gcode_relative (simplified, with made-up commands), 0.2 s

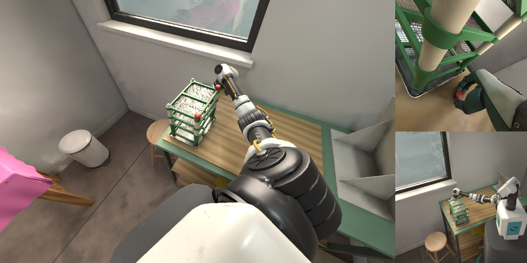R 494 -496 32, 0 0 -100, 62 78 0, 17, tips 15 30 125, 24 62 126, 6 62 126, -10 40 66, -21 39 60. Base. Head -40 52. Camera 79 -54 598, 42 -40 -81, -64 -77 4

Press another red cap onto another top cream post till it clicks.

G91 G1 X0.0 Y0.0 Z0.0 A0.0 B0.0 C0.0 S1.3
M100 (thumb) 1.1 3.2 -1.9
M100 (index) 0.3 -1.2 -1.7
M100 (middle) 0.0 0.6 -1.9
M100 (little) -0.3 0.0 -1.2
